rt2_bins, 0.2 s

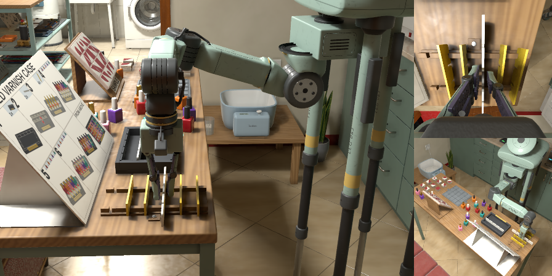R 667 342 37, 0 0 -100, -98 18 0, 16. Base. Camera 790 1277 562, -21 -89 -40, -97 22 1

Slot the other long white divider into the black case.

0 128 128 128 128 128 128 255 128 128 128
